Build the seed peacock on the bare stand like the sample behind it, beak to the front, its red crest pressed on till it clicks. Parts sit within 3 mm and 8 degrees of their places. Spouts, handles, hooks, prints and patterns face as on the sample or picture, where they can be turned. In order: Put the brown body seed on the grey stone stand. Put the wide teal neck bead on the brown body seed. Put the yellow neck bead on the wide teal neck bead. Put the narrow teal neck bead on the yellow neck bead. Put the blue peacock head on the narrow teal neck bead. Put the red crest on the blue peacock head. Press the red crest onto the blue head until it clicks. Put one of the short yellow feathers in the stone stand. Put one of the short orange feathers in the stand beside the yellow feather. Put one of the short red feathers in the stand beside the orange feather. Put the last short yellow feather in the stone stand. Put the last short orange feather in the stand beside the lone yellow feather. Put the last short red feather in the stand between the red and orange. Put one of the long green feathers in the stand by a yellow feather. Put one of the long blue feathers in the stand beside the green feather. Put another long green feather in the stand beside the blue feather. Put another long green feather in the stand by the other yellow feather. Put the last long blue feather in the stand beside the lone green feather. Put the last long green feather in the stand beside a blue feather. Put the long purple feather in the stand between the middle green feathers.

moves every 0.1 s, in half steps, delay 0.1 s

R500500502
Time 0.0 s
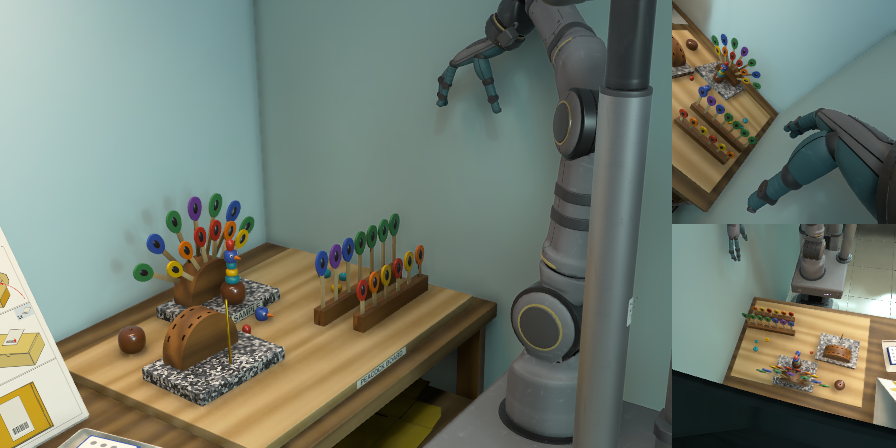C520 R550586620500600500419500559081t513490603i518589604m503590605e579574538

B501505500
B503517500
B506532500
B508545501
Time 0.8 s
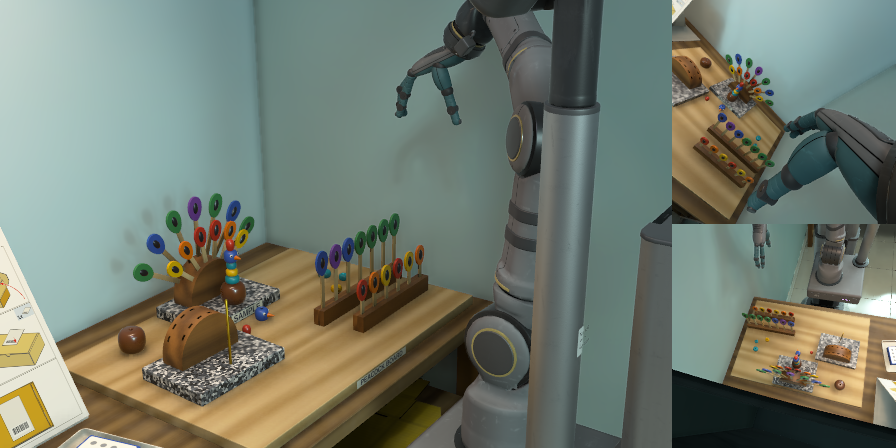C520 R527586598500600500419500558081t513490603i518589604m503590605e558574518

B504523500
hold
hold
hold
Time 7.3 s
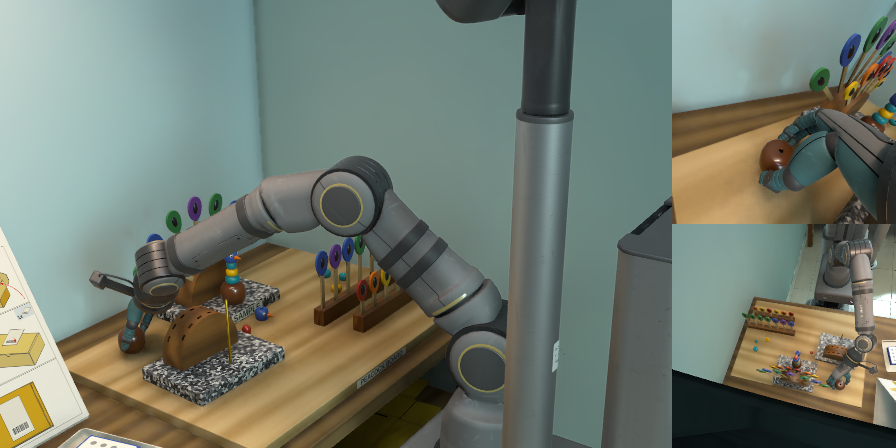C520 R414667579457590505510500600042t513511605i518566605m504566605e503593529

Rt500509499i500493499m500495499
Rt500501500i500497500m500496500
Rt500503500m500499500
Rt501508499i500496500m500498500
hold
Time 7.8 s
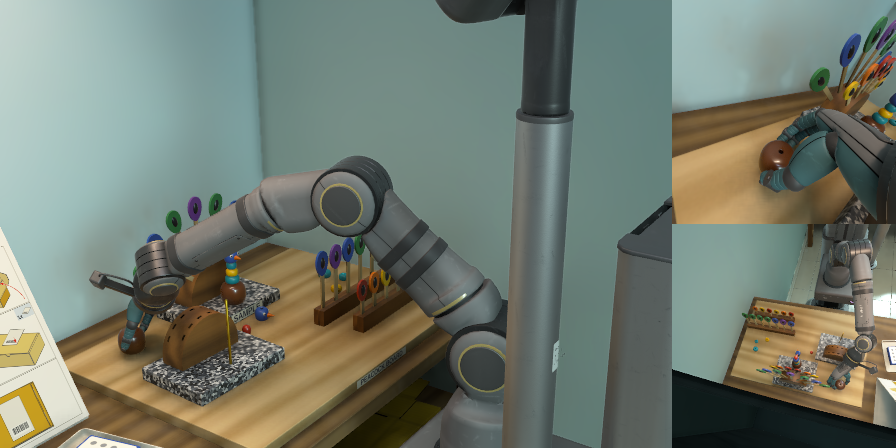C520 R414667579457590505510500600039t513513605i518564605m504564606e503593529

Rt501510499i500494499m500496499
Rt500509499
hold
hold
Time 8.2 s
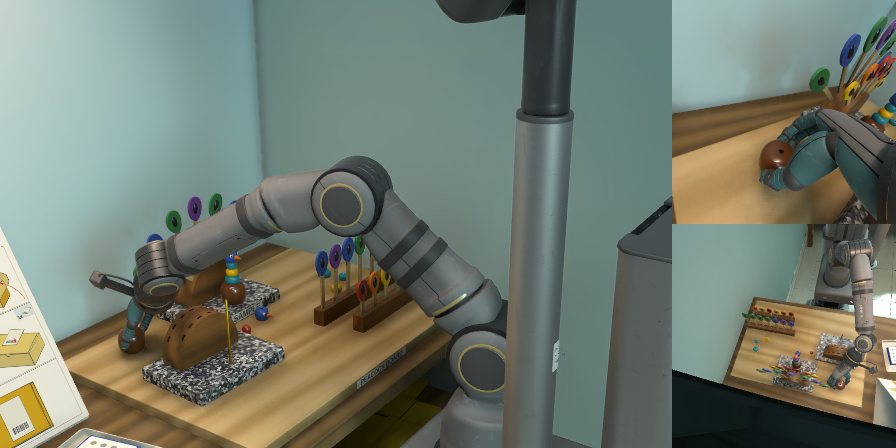C520 R414667579457590505510500600038t513513605i518563605m503564605e503593529

R502494502
R502488500
R502476498
R505464495
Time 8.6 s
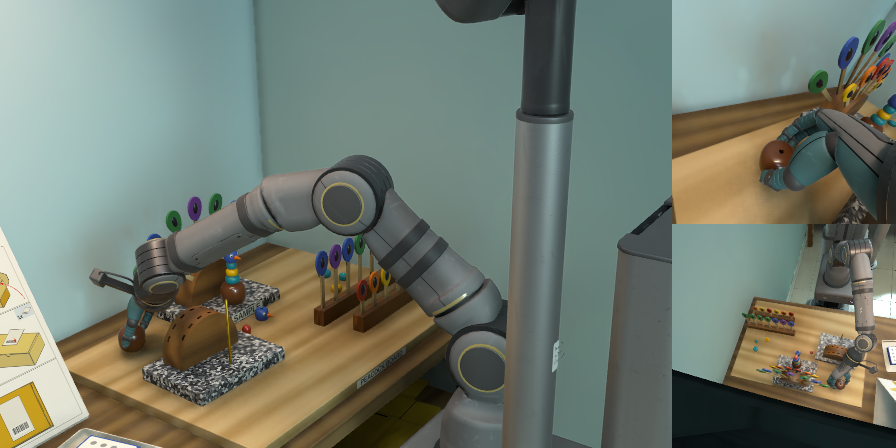C520 R414664579457590505510500600038t513513605i518563605m503564605e503593529

R514450486
R526438475
R540426463
R553418453
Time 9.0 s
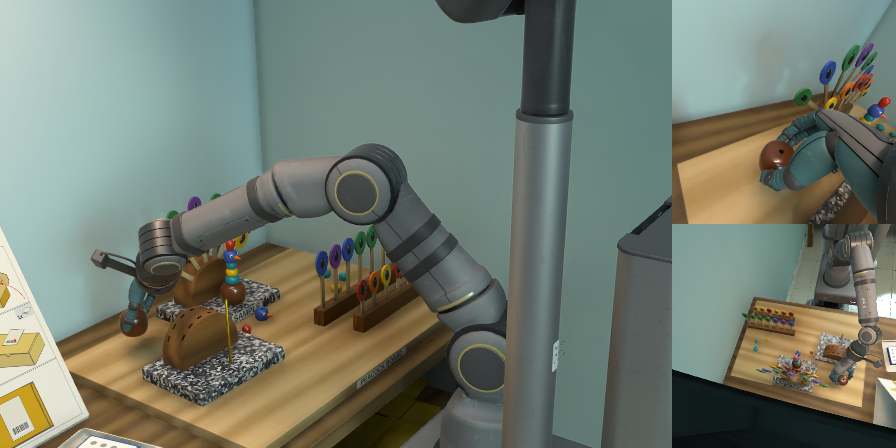C520 R418654575456590505510500600038t513513605i518563605m503564605e510587526

R564414449
R572412450498500500500
R579414457
R586420462
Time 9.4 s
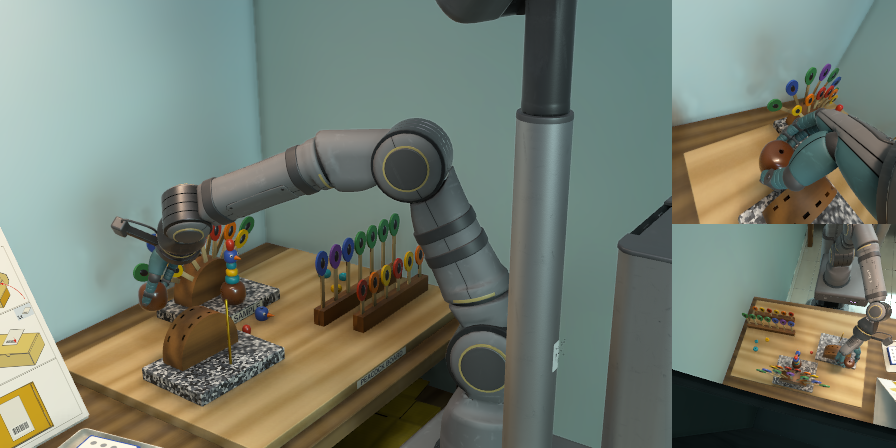C520 R433636564456590504510500600038t513513605i518563605m503564605e525578519

R594436465
R597456470
R590482477
R577504485
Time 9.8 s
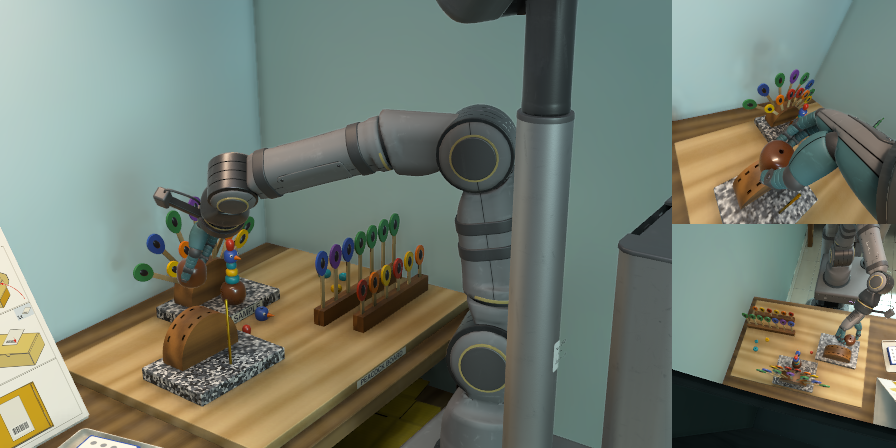C520 R450629558456590504510500600038t513513605i518563605m503564605e543574512

R556518492
R535522497
R518516501
hold
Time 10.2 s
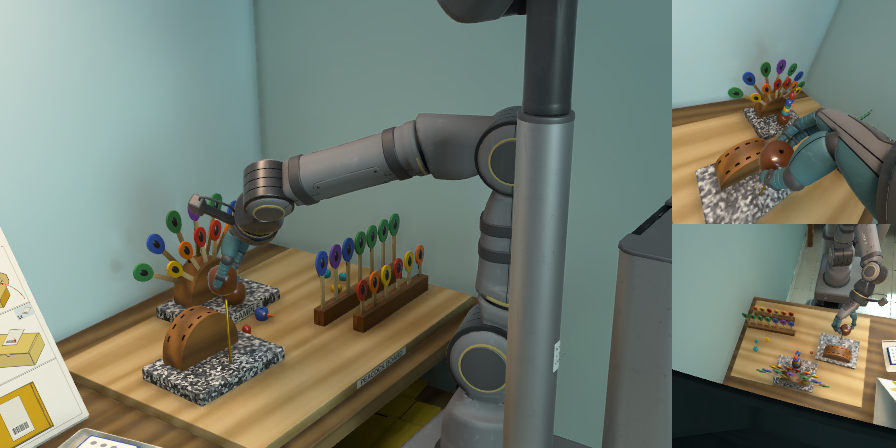C520 R456633557456590504510500600038t513513605i518563605m503564605e550574509

hold
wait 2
Rt502509499i499494499
R498500502
hold
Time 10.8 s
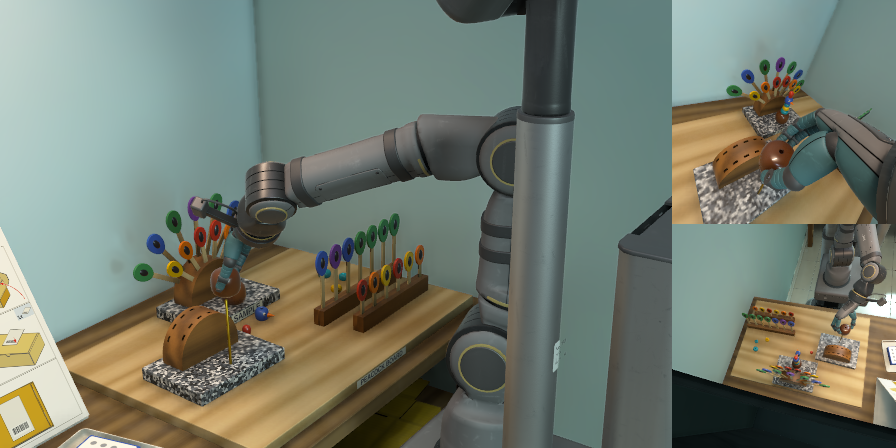C520 R456633557456590504510500600038t513513605i518563605m503564605e550574509

hold
hold
R499500504
R499502504t500509499
R497506504
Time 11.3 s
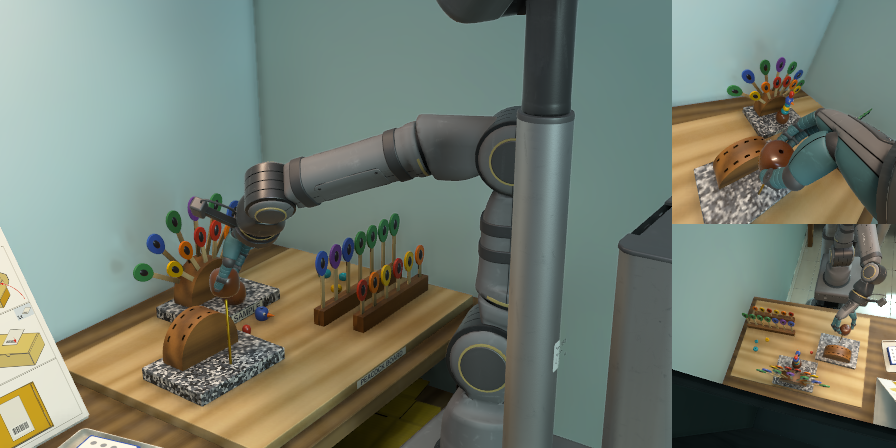C520 R456633558456590504510500600038t514513605i517563605m503564605e550574510

R498508502
R500508502
R500506502
R500504502
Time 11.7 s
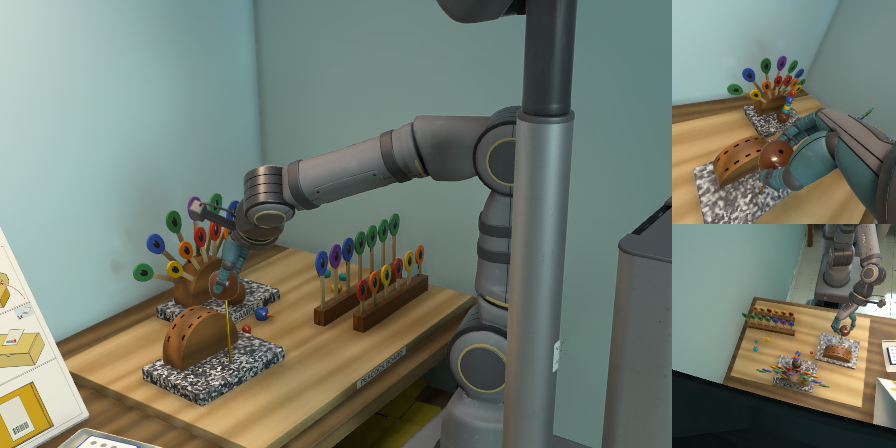C520 R456634558456590504510500600038t514513605i517563605m503564605e549574510

R500504500t499509498
hold
R500502502
R500504502
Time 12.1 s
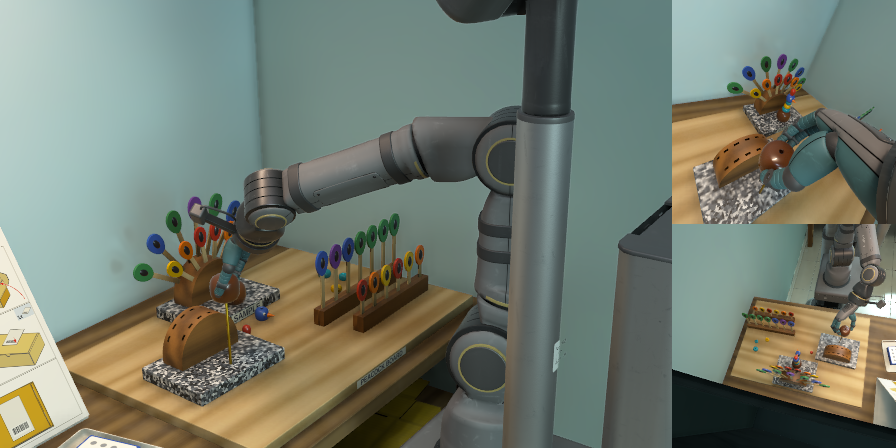C520 R456635558456590504510500600038t513513604i517563605m503564605e549574510

hold
R500506502
R500506502
R500508502
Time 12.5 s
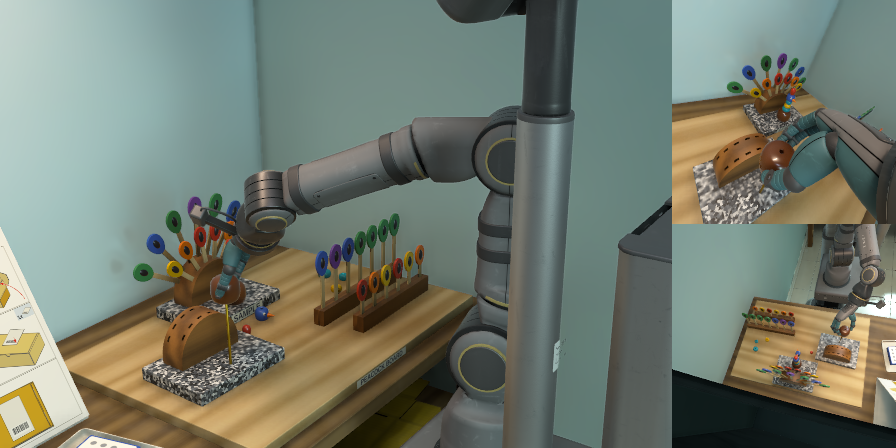C520 R456636558456590504510500600038t512513604i517563605m503564605e549574510

R500508502
R500508500
hold
hold
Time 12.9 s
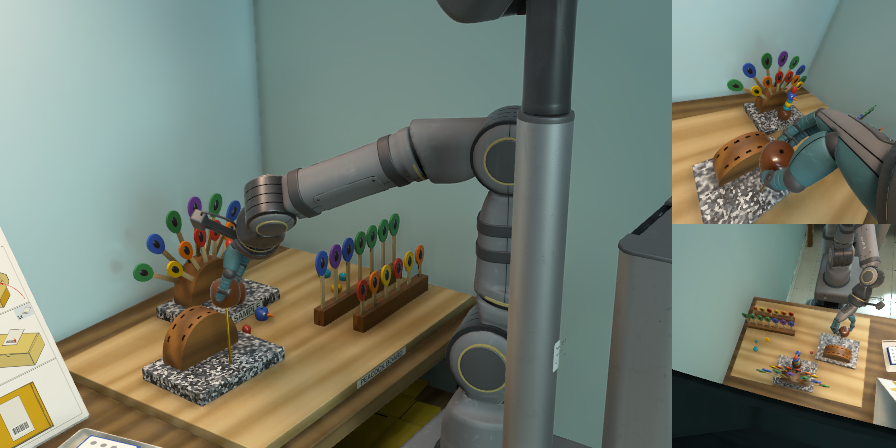C520 R456637558456590504510500600038t512513604i517563605m503564605e549574510

R500500502
hold
hold
R500508502
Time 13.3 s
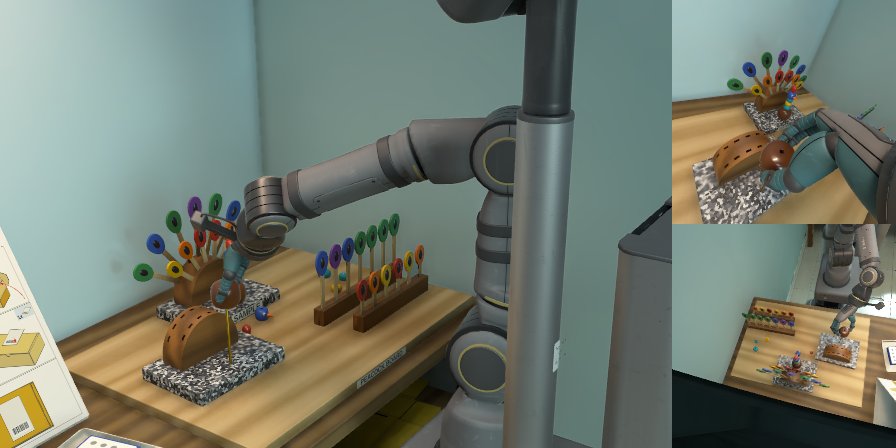C520 R456637558456590504510500600038t512513604i517563605m503564605e548574510

R500518502
R500536500
R500550500t502509499
R500562502
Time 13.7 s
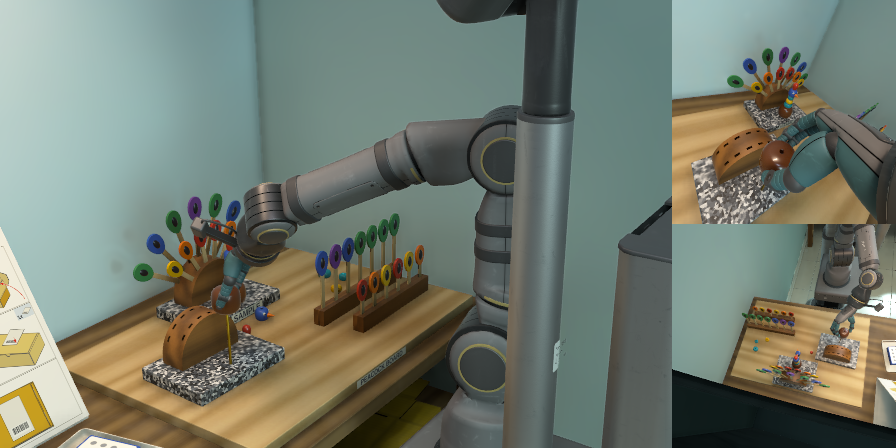C520 R456642558456590504510500600038t512513604i517563605m503564605e547574511

R500566502
R500566500
R500562500
R500552502
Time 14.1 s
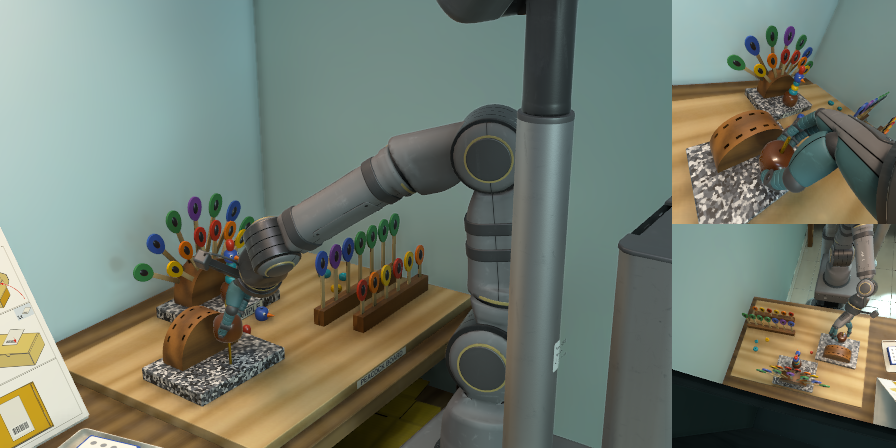C520 R456654558456590504510500600038t513513604i517563605m503564605e541574513

R500540502
R500526502
R500514500
hold
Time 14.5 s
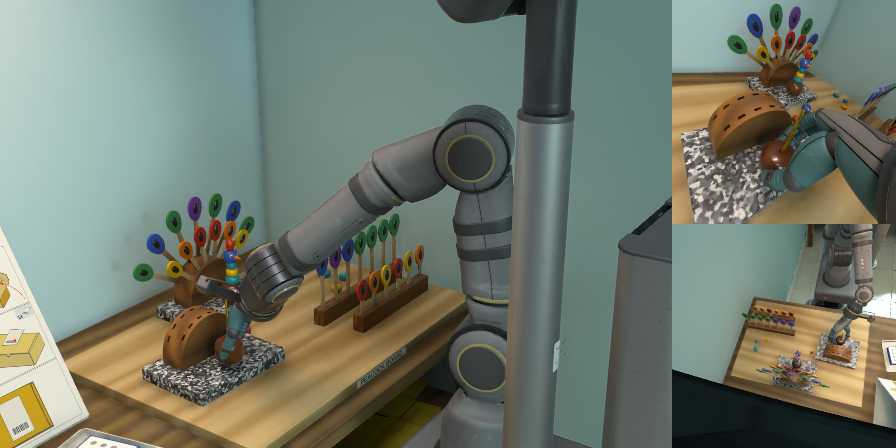C520 R456661558456590504510500600038t513513604i517563605m503564605e538574514

hold
hold
Rt500504500i500497500m500498500
Rt500499500i500499500m500499500
R500498502i500501500m500501500
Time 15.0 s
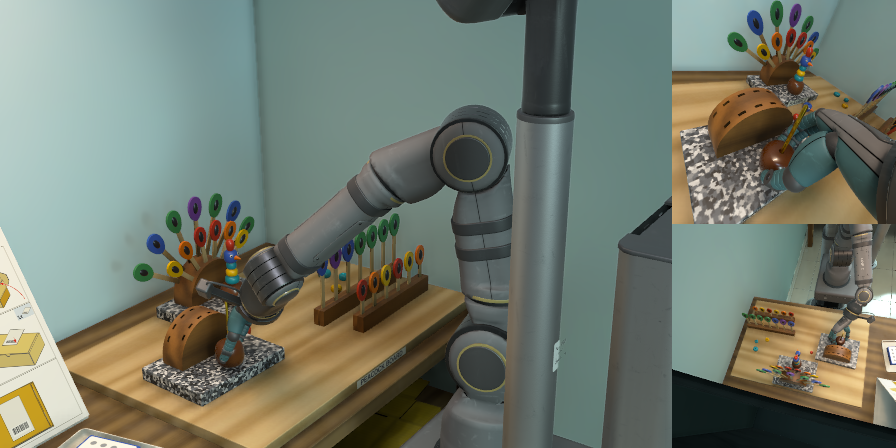C520 R456661558456590504510500600039t513512604i517564605m503564606e538574514

Rt500499500i500502500m500502500
Rt500498500i500503500m500503500
Rt500497500i500503500m500503500
Rt500495500i500506500m500506500
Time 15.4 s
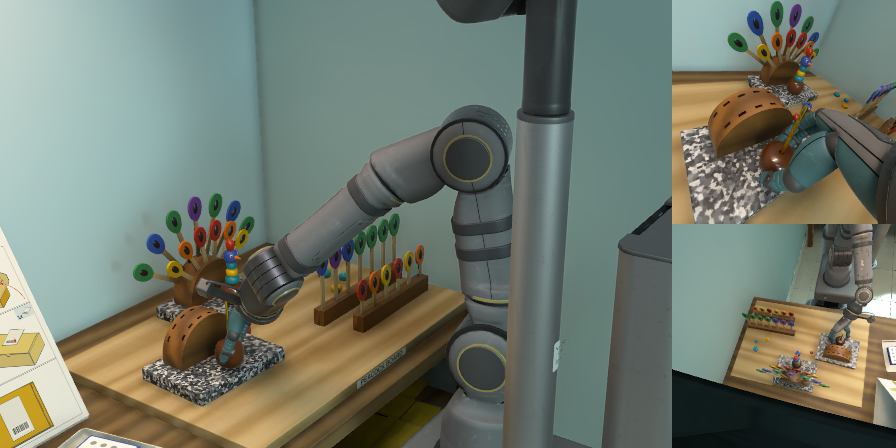C520 R456661558456590504510500600044t513511604i517566605m503567606e538574514

hold
hold
Rt500499500
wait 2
R500498500
hold
R500494502
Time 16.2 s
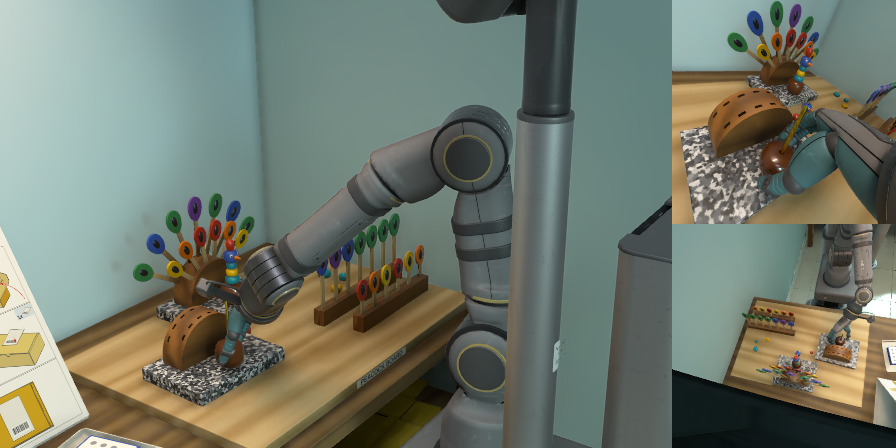C520 R456661558456590504510500600052t512507604i518571605m503572606e538574514

R500488502
R500474502
R502460502
R502446502
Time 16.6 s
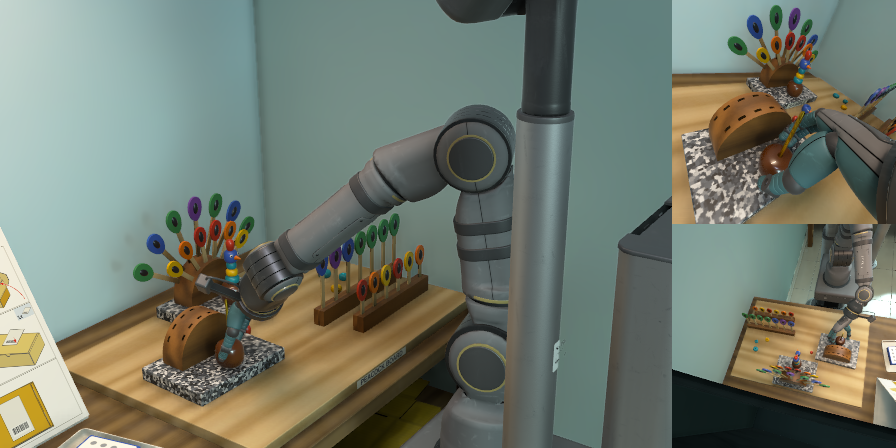C520 R455658558456590504510500600052t512507604i518571605m503572606e540574513

R500434502
R500426500
R500424502
R503428507
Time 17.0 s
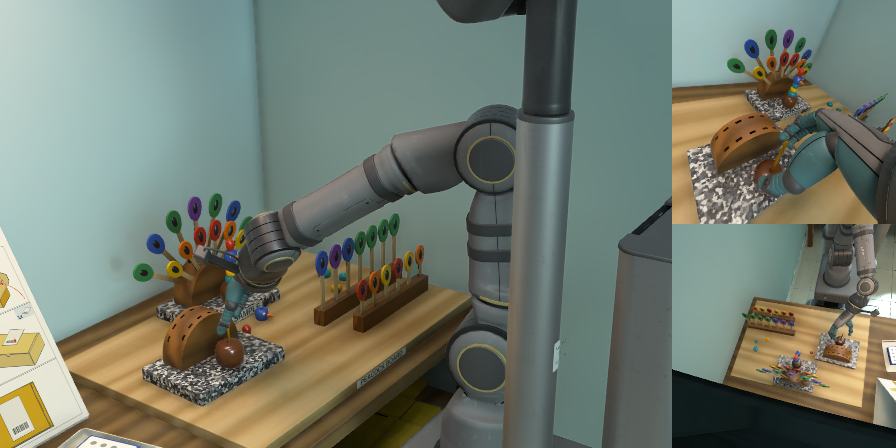C520 R456646558456590504510500600052t512507604i518571605m503572606e546574511

R510436514500500498500
R522448531501502496500
R533466551499504494500
R544486573499506490500
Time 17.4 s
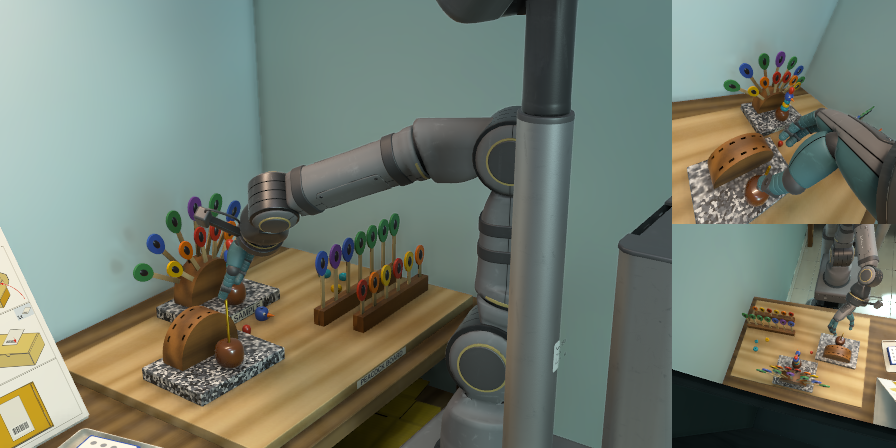C520 R458634561458591504510500599052t512507604i518571605m503572606e551574509

R550502590498508488500
R550514602498510486500
R545524610498510484500
R541530611498510484500
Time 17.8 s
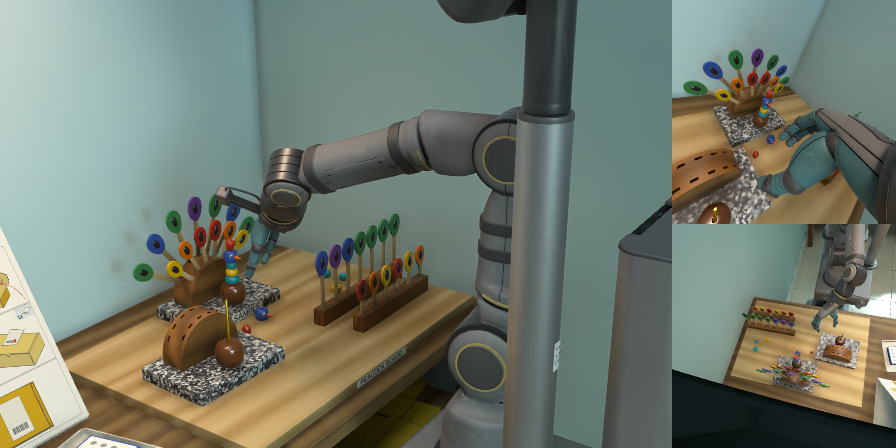C520 R469636580467594505516501599052t512507604i518571605m503572606e548574512

R534532612498510484500
R532534612498510484500
R528536613498510484500
R526538613498510486500
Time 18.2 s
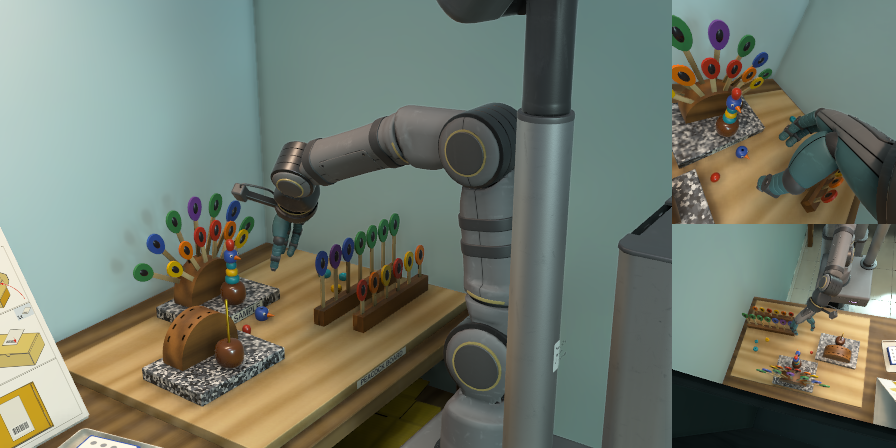C520 R476642601477597505522500597052t512507604i518571605m503572606e537575520

R524540613496510485500
R524540613496508485500
R524540613496508483500
R526538613498510484500
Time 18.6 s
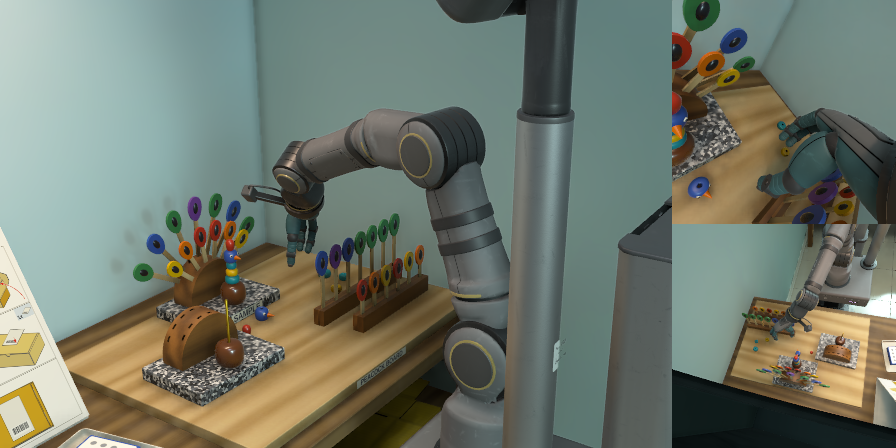C520 R481650621488599503528501596052t512507604i518571605m503572606e526581533

R526538613498510486500
R523536606498508488500
R522532596497508490500
R519526576497506492500
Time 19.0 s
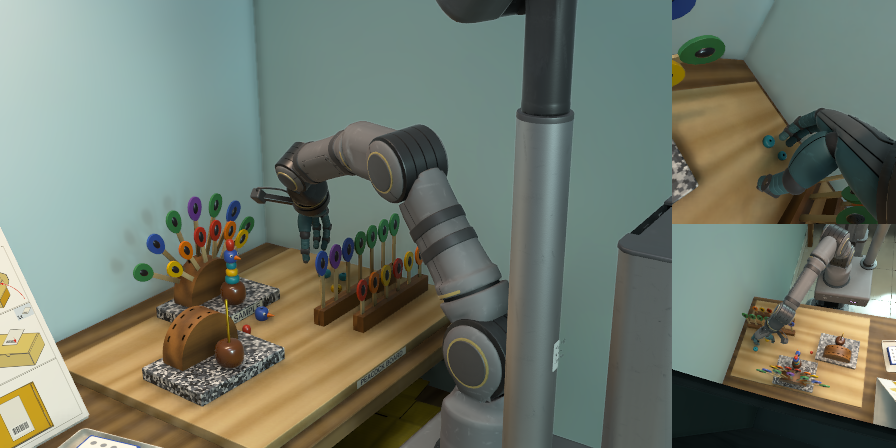C520 R486656639496600501533500594052t512507604i518571605m503572606e518592548

R514518555499504494500
R508510531
R502502514
hold
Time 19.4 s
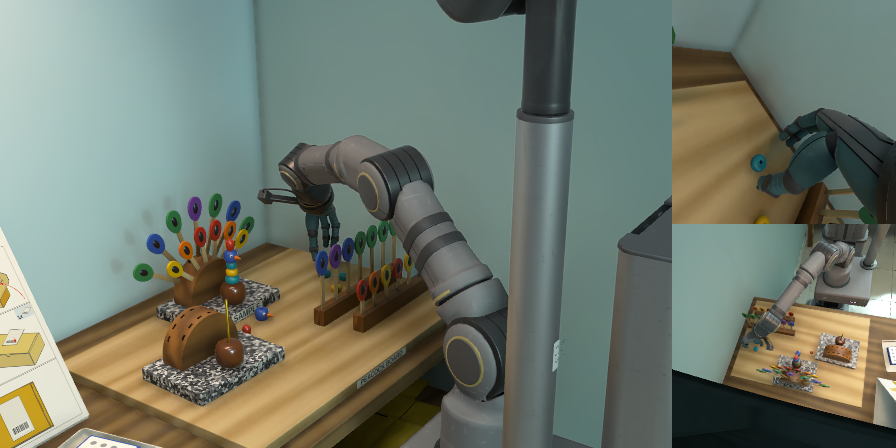C520 R488659648500600500535500594052t512507604i518571605m503572606e517598554

hold
R500500500
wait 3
R500500498
hold
hold
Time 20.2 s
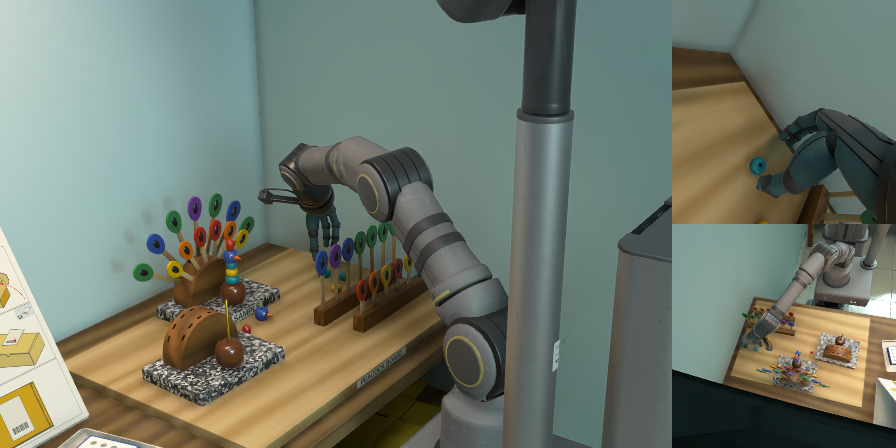C520 R488659648500600500535500594052t512507604i518571605m503572606e517598554

hold
R502504500t500506500i500496500m500495500
R502512500
R502524500t500506500i500495500m500495500
R502536500t500505500i500495500m500495500
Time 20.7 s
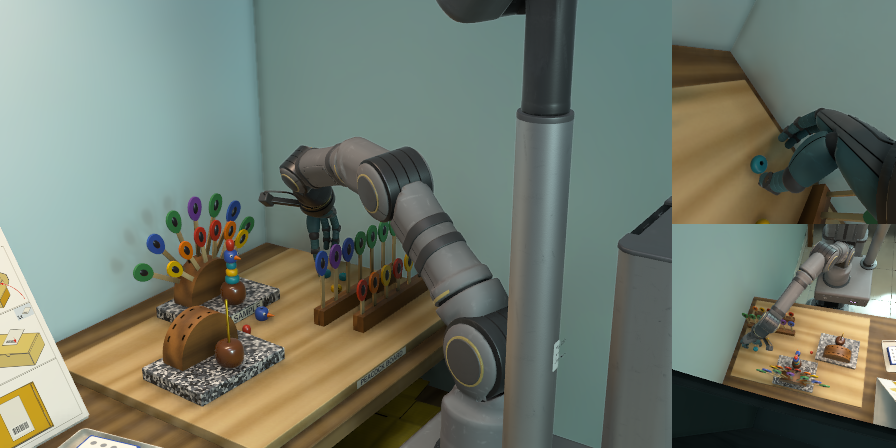C520 R488662648500600500535500594042t513512604i517567605m503567606e517598554

R502544500i500498500m500498500
R500544500t500501500i500498500m500498500
R500534500t500501500i500498500m500498500
R500522500t500505499i500495499m500497499
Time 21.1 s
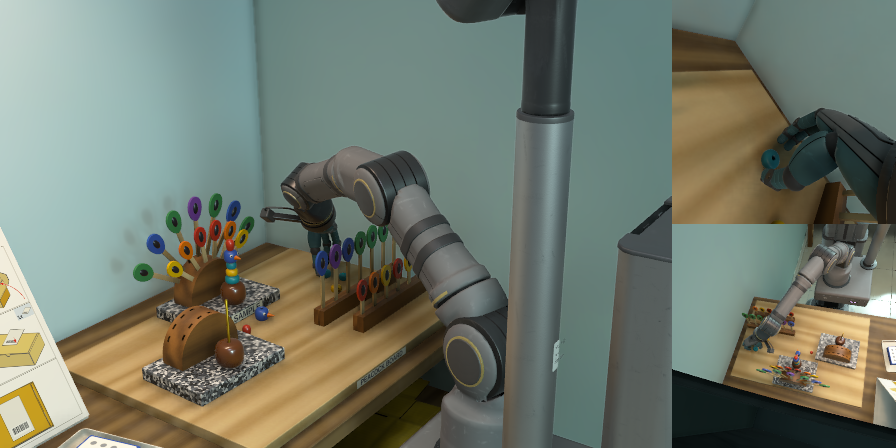C520 R489669648500600500535500594037t513515604i517564606m503564606e516600555

R500512500t500501500i500498500m500499500
Ri500501500
hold
hold
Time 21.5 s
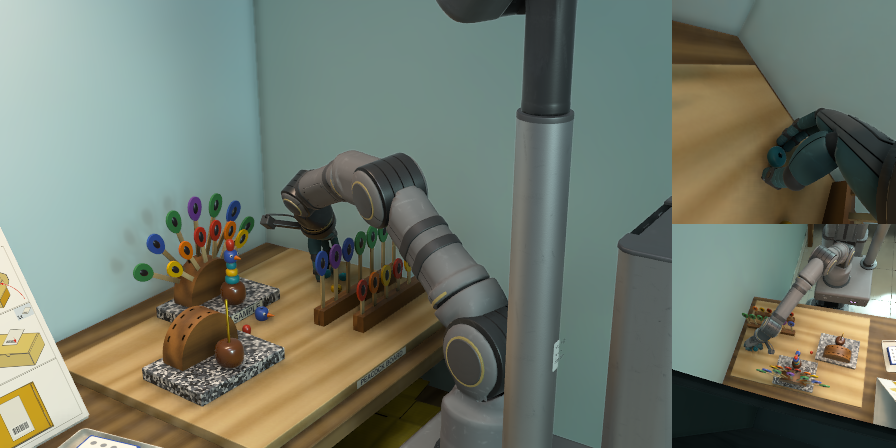C520 R489670648500600500535500594035t513516604i517563605m503563605e515601555

Rt500505500i500494500m500495500
Rt500510500i500489500
Rt500507500i500495500m500495500
Ri500494500m500495500
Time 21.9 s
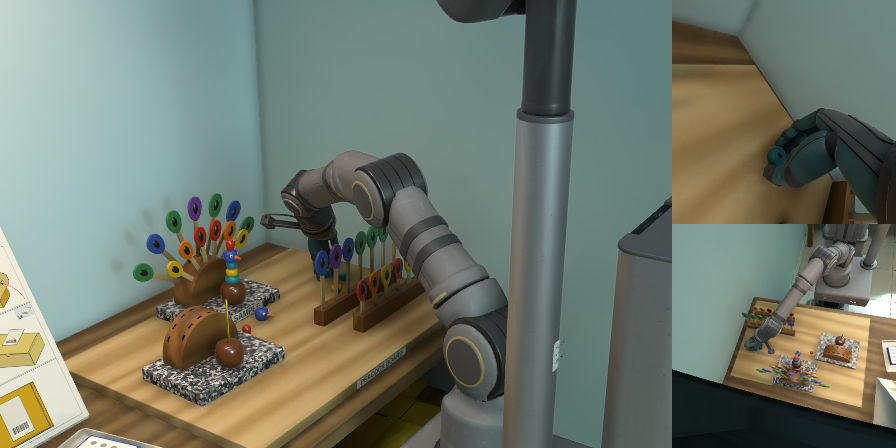C520 R489670648500600500535500594023t512522604i517557606m503559605e515601555

Rt500498500i500499500m500495500
Rt500502499i500496499m500499499
Rt501507498i500495498m500500499
Rt501511498i500494498m500500499
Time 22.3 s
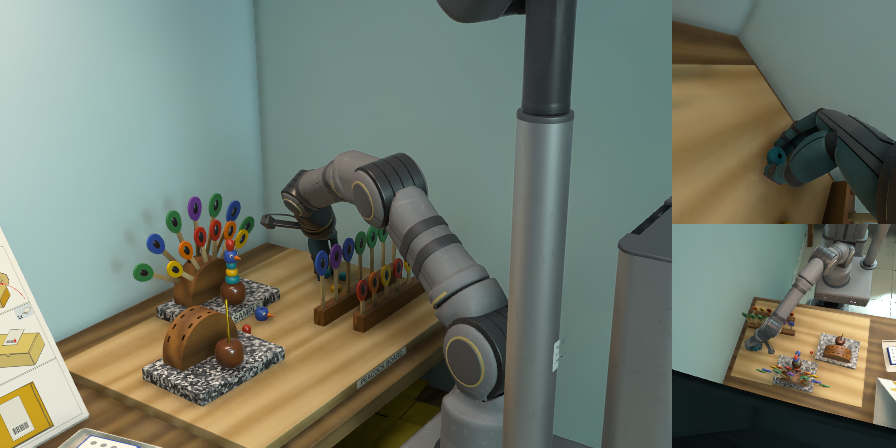C520 R489670648500600500535500594021t512522604i518555605m503556605e515601555

hold
Rt501507499
Rt501505499i500495499
hold
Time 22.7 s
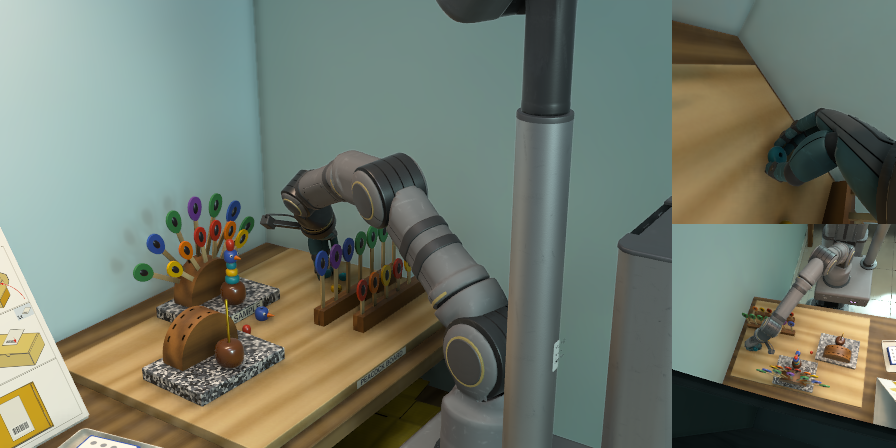C520 R489670648500600500535500594020t513524604i518556605m503556605e515601555

hold
hold
hold
hold
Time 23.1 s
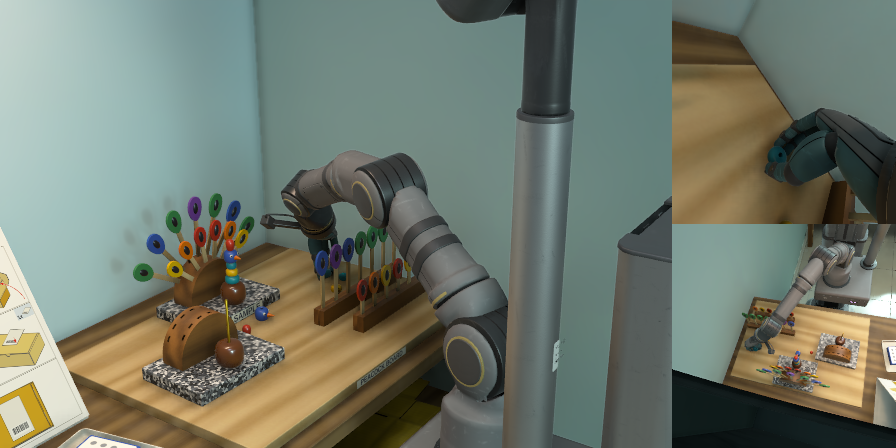C520 R489670648500600500535500594020t513523604i518555605m503556605e515601555

R500494500
R500488500
R500478498
R497470493
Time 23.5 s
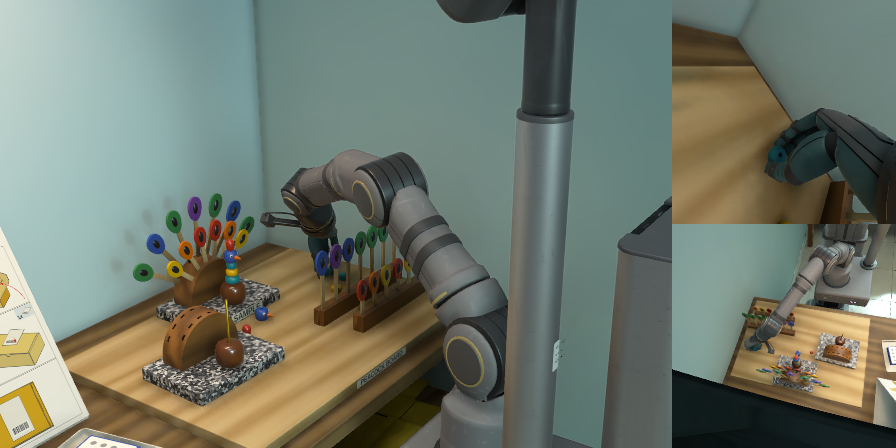C520 R489669648499600500535500594020t513523604i518555605m503556605e516600555

R491462480
R485456463
R476456440
R467456418
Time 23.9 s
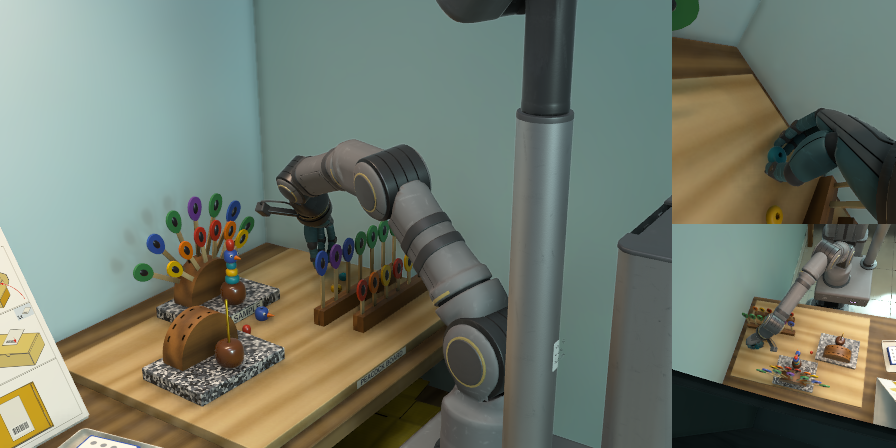C520 R486661642499600501535500594020t513523604i518555605m503556605e516595550

R461456405
R460452399
R462452400t501506499i499494499
R460450399t501507498m500498499
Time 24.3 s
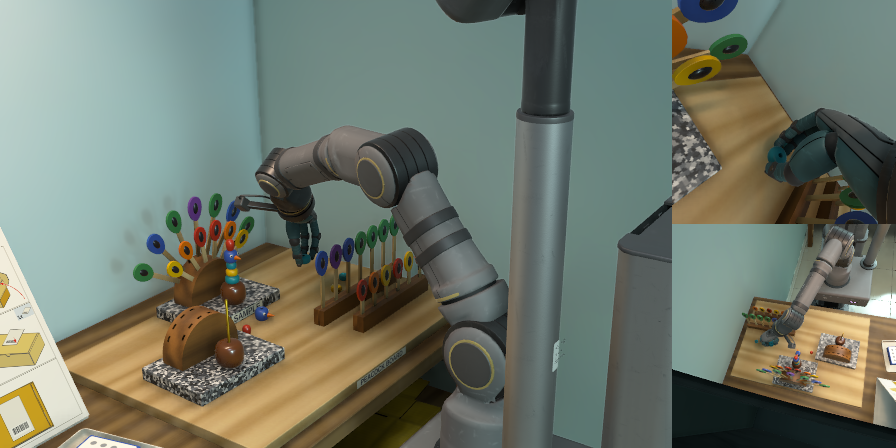C520 R478653624499600501535500594020t513523604i518555605m503556605e518586537

R460448399t501508498i499493498
R460446399t501509498i499492498m500497500
R462448400
R464448400
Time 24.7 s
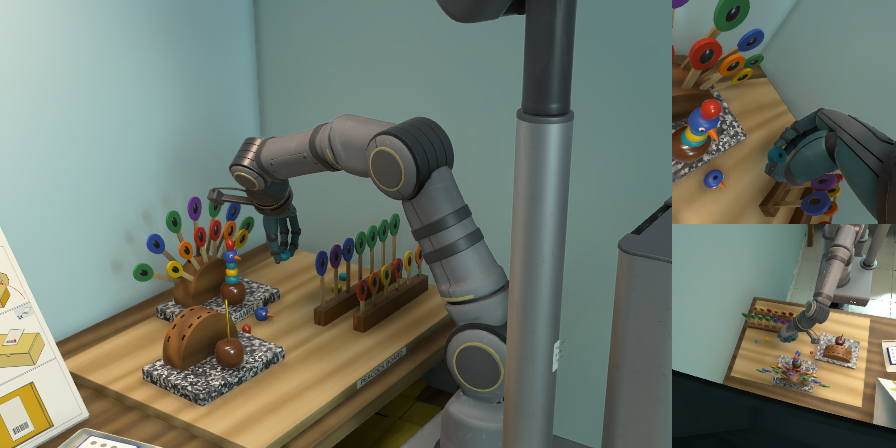C520 R470642603499600501535500594019t513523604i517555606m503555605e522581528

R462450398
R464452398498500498500
R465458396
R465466394
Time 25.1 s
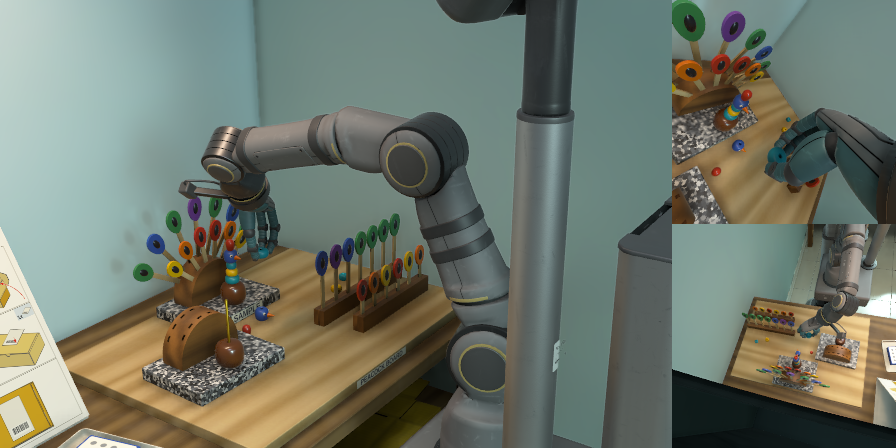C520 R464634586500600501535500594019t513523604i517555606m503555605e525578521

R465480392
R467494394
R474510403
R479520418
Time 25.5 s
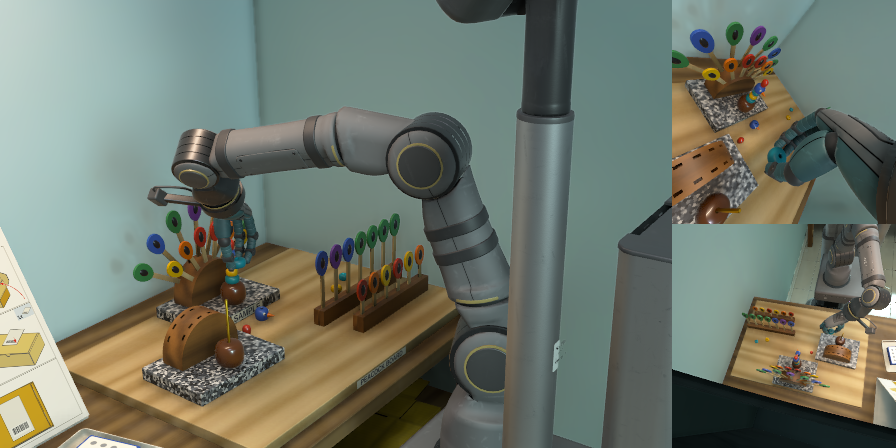C520 R457632566500600501535500594019t513523604i517555606m503555605e525577517

R486522441
R491520464
R496514483
hold
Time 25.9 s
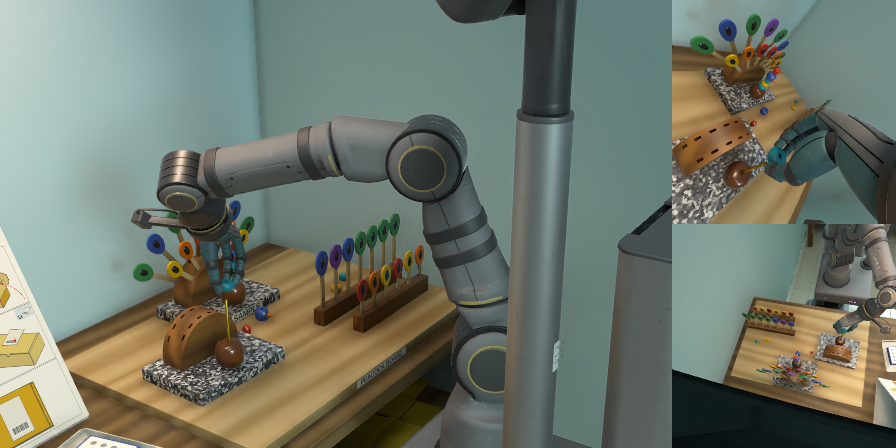C520 R455636558500600500535500594019t513523604i517555606m503555605e525578516

hold
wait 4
R499498504
hold
hold
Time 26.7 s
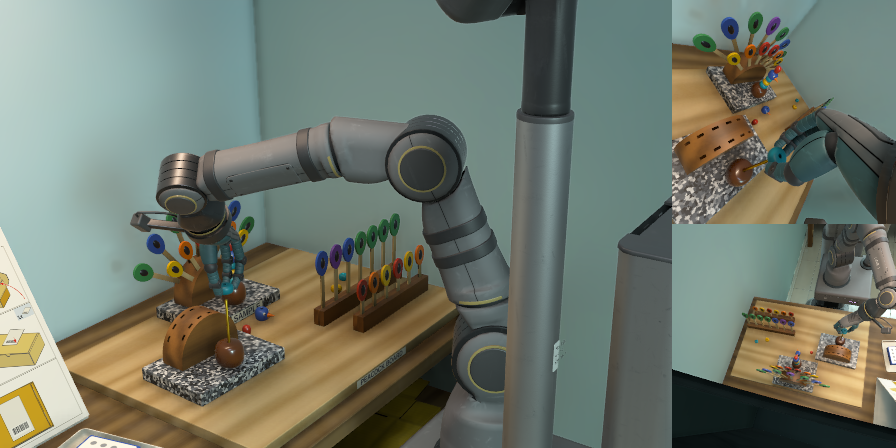C520 R455636558500600500535500594019t513523604i517555606m503555605e525578516

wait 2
R500504502
R500508500
R500510500
R500508500
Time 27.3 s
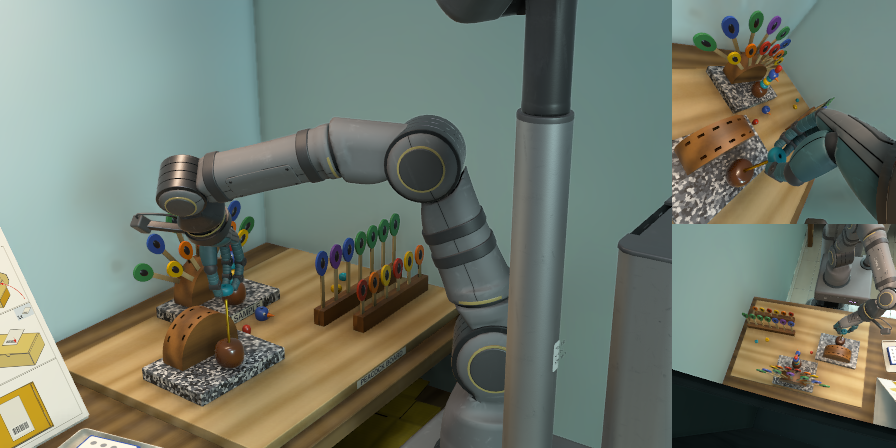C520 R455637558500600500535500594019t513523604i517555606m503555605e524578516

hold
R502504502
R502504502
R500504502
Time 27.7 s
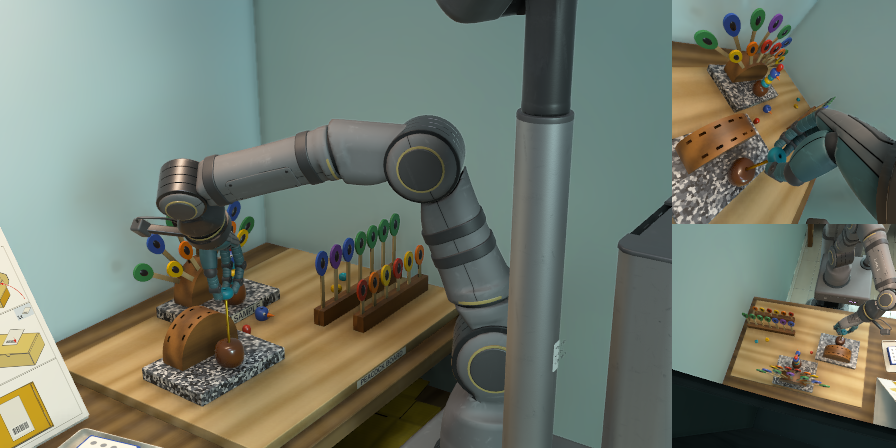C520 R455638558500600500535500594019t513523604i517555606m503555605e524578516

R500504502
R500504502
R502504502
R500506502
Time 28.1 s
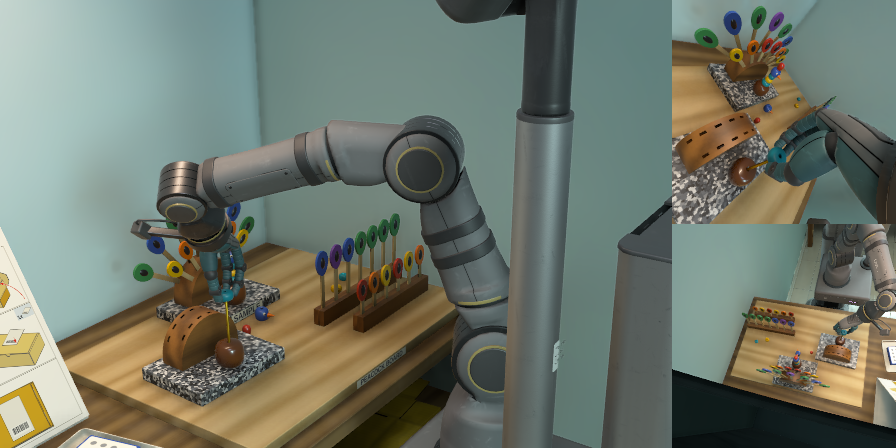C520 R455639558500600500535500594019t513523604i517555606m503555605e524578516

R500506500i500493498m501497498
R500506500
R500506500
R500506502
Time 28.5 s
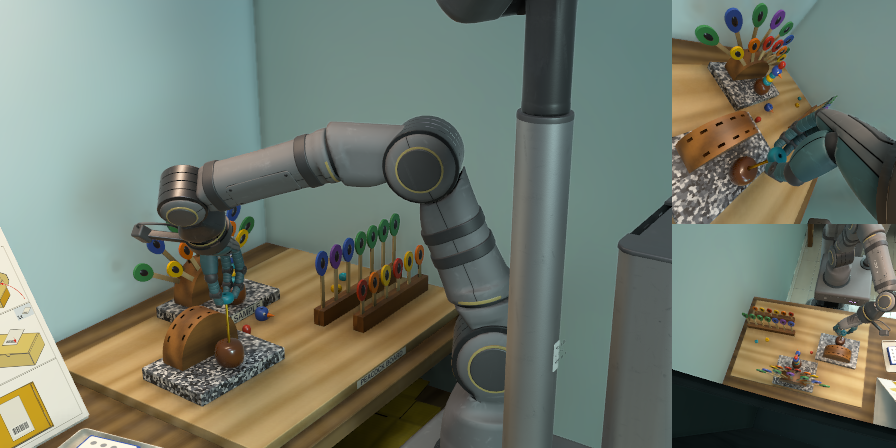C520 R455640558500600500535500594019t513523604i518555605m504555604e524578516

R500506502
hold
hold
hold
R500506502
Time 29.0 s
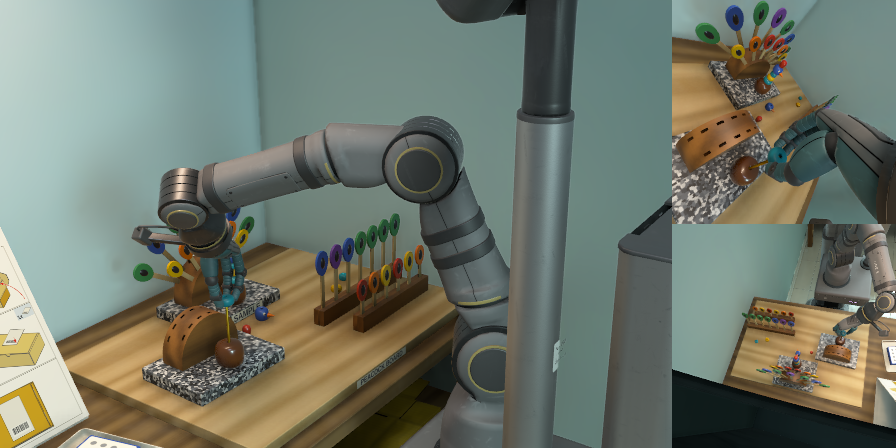C520 R455641558500600500535500594019t512523604i518555605m504555604e524578516

R500516502
R500532502
R500544500
R500550500
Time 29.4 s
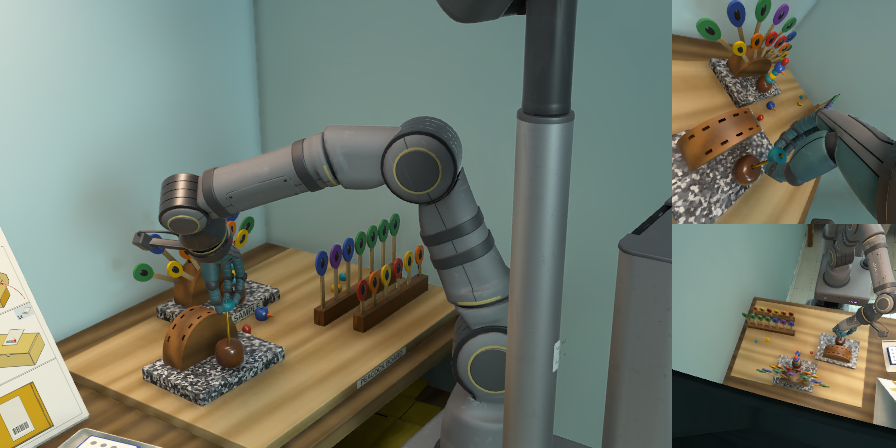C520 R455645558500600500535500594019t512523604i518555605m504555604e523578516

R500552500
R500542502
R500532502
R500518502
